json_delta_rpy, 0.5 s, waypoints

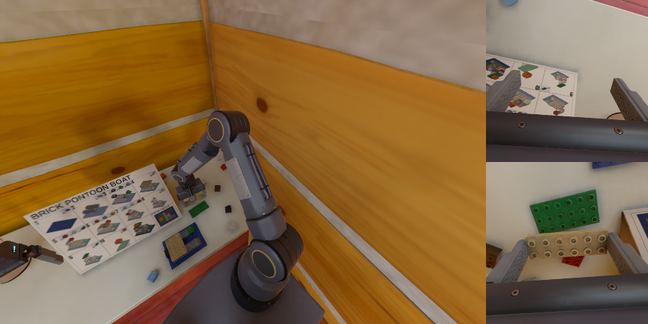R 495 -156 808, 1 0 -100, 19 98 0, 95. L 441 299 1031, 0 0 -100, 0 100 0, 110. Base. Camera 32 -54 1524, 50 -46 -73, -68 -74 0

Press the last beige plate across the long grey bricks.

{"right": {"position": {"x": -57.7, "y": 58.9, "z": 6.4}, "rotation": {"roll": 0.0, "pitch": 0.3, "yaw": 46.5}, "grip": 0.77}, "left": {"position": {"x": 0.1, "y": 0.6, "z": -0.2}, "rotation": {"roll": 0.0, "pitch": -0.1, "yaw": 0.0}}, "base": {"forward": 0.4, "left": 0.0, "turn_left": 0.0}}
